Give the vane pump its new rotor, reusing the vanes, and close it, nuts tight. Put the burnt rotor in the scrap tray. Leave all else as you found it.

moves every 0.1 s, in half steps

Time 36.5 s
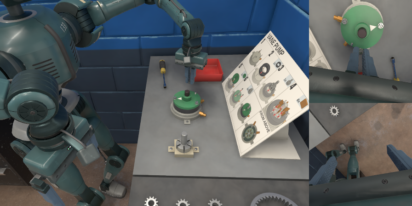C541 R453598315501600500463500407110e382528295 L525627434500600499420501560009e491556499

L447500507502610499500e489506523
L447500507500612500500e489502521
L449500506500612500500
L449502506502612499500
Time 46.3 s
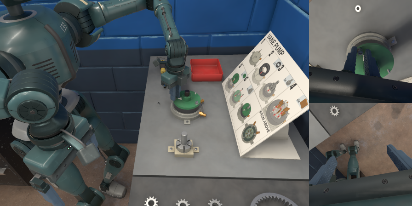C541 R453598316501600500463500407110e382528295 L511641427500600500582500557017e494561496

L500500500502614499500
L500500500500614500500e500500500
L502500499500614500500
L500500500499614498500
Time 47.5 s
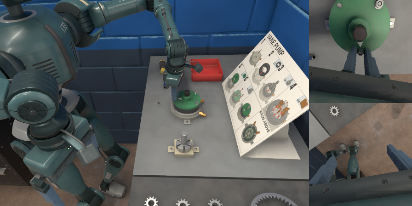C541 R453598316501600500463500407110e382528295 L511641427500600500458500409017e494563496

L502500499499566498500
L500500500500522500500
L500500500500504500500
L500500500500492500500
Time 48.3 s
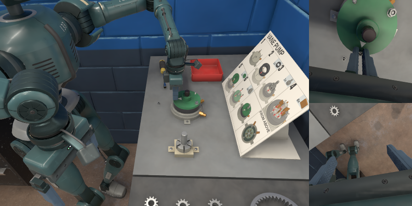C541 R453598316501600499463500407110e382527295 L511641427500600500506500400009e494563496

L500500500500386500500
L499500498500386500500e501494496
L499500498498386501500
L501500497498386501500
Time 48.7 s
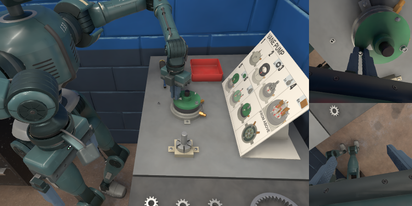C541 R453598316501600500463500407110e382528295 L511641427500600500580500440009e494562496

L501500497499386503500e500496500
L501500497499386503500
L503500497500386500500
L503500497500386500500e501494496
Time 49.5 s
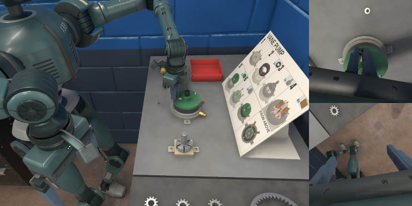C541 R453598316501600500463500407110e382528295 L511641427499600501545500589009e494561495

L506500498499384498500
L506500498497384499500e499492498
L506500498498386501500
L506500498500386500500
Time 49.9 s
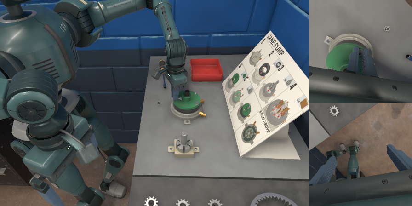C541 R453598315501600500463500407110e382528295 L511641427499600500460500592009e494560495

L506500500500386500500
L506500500499386498500e499494498
L504500501499386498500
L504500501502392499500
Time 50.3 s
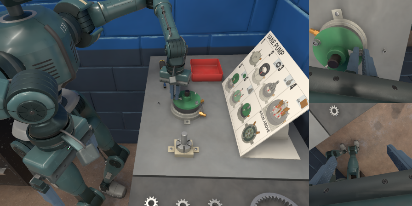C541 R453598315501600500463500407110e382528295 L511641427500600500404500530009e494560495

L504500501500432500500
hold
hold
hold
L503500501502500499510
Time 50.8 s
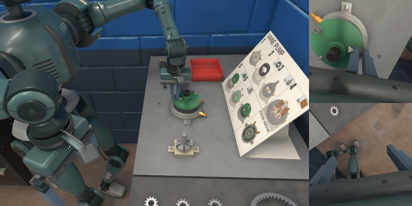C541 R453598315501600500463500407110e382528295 L511641427500600500401500510009e494560495

L503500501502500499508
hold
hold
L500500500499528498500e499494503
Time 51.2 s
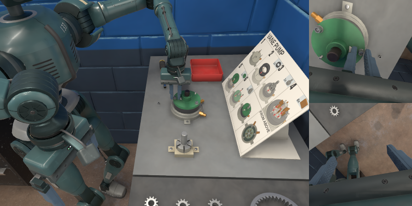C541 R453598316501600500463500407110e382528295 L511641427500600500401500510017e494560495

L500500500499574498500
L500500500500602500500
L501500502500612500500e500502500
L500500500500614500500
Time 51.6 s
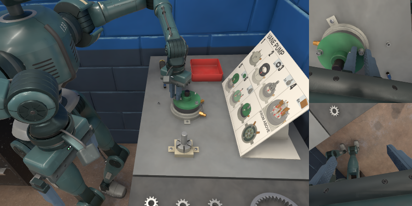C541 R453598315501600500463500407110e382527295 L512641427500600500430500571017e494560495

L499500498500614500500
L500500500500614500500e500500500
L501500502499614498500
L500500500499614498500
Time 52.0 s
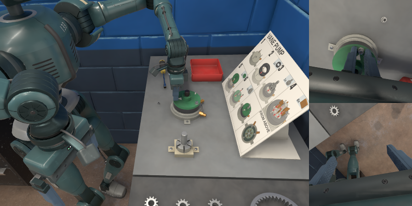C541 R453598315501600500463500407110e382528295 L512641427500600500509500600017e494560495

L498500501500614500500e500502500
L500500500500616500500
L501500497499614498500
L500500500499614498500e500500500
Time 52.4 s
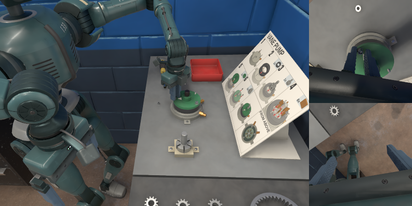C541 R453598315501600500463500407110e382528295 L511641427500600499582501557017e494562496

L501500502501614497500
L500500500501614497500
L500500500500614500500e500500500
L500500500500616500500
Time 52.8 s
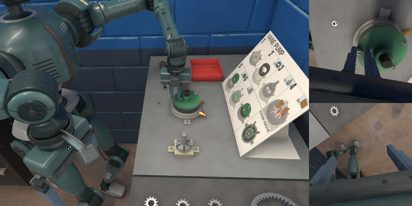C541 R453598315501600500463500407110e382528295 L511641427500600500597500474017e494562496

L500500500499614498500
L500500500499614498500e500500500
L500500500501614497500
L500500500501614497500
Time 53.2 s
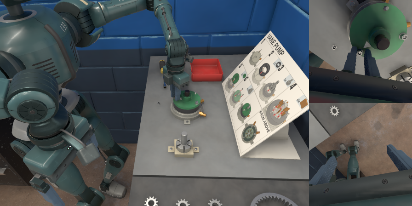C541 R453598316501600500463500407110e382527295 L512641427500600500542500409017e494562496

L498502501500614500500e500500500
L500500500500614500500
L502498499499614498500
L500500500500588500483
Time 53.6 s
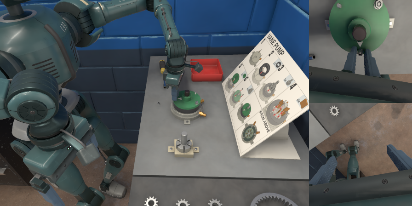C541 R453598315501600500463500407110e382527295 L511641427500600500457500410017e494563496

L500500500500542500500
hold
hold
L500500500500474500500e501492496
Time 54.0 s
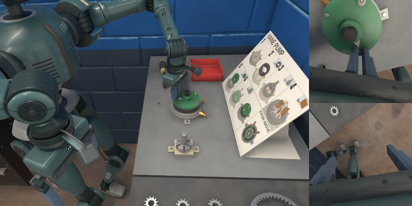C541 R453598315501600500463500407110e382527295 L511641427500600500441500419009e494563496

L500500500500428500500
L500500500500396500500
L500500500501388502500e500496500
L500500500499386503500
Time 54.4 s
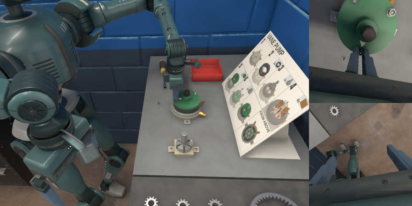C541 R453598316501600500463500407110e382528295 L511641427500600500506500400009e494562496

L499500498500386500500
L499500498500386500500e500496500
L499500498498386501500
L501500497498386501500e501496496
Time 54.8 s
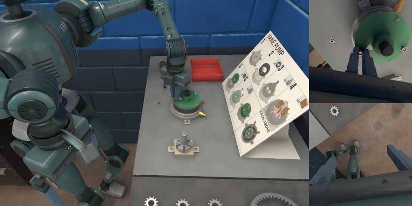C541 R453598316501600499463500407110e382527295 L511641427500600500580500440009e494562496

L501500497499386503500
L501500497498386501500
L503500497500386500500e500496500
L503500497500386500500
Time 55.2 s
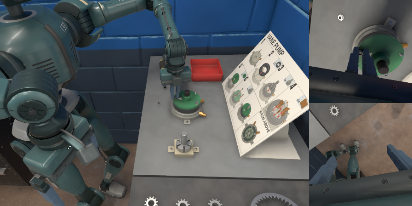C541 R453598316501600499463500407110e382528295 L511641427500600500597500523009e494561496

L503500497500386500500e501492496
L505500496498386501500
L505500496500386500500
L505500496499384498500
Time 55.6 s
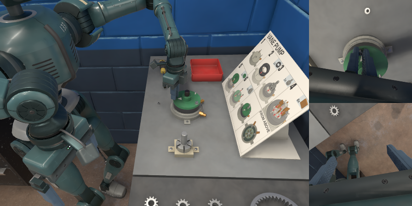C541 R453598316501600499463500407110e382528295 L511641427499600501545500589009e494561495

L506500498499386498500e499492498
L506500498497386499500
L506500498500384500500
L506500500500386500500e500498500
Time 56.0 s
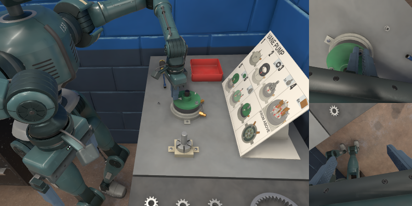C541 R453598315501600500463500407110e382528295 L511640427499600500460499592009e494560495

L506500500499386498500
L504500501499386498500e499494498
L504500501500386500500
L504500501500410500500
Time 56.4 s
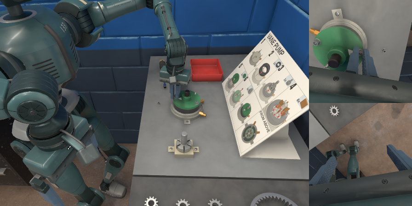C541 R453598315501600500463500407110e382528295 L511640427500600500404500529009e494559495

L504500501500458500500
hold
hold
L503500501501500497510
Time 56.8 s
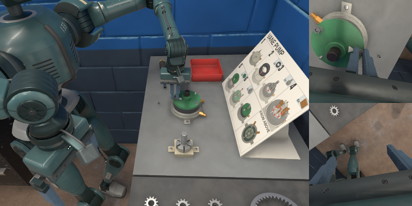C541 R453598315501600500463500407110e382528295 L511640427499600500401499511009e494560495

L503500501501500497508
hold
hold
L501500502500508500500
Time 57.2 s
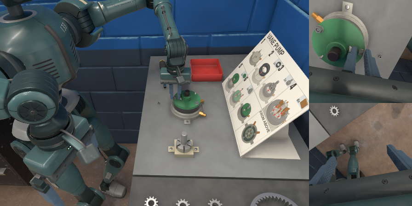C541 R453598315501600500463500407110e382528295 L511640427500600500401500510017e494559495

L500500500500548500500e500498500
L500500500500592500500
L500500500500610500500
L500500500500614500500e500502500
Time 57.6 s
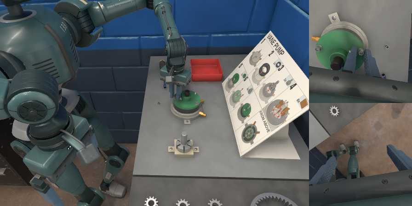C541 R453598315501600500463500407110e382528295 L511640427500600500422500563017e494560495

L500500500500614500500
L500500500499614498500e500502500
L500500500499614498500
L500500500500614500500e500500500
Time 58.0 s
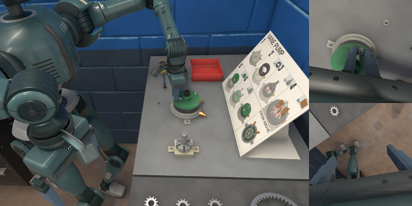C541 R453598315501600500463500407110e382527295 L511640427500600500498500600017e493560496

L500502500500614500500
L500500500499614498500
L500500500501616497500e500498500
L500500500502616499500
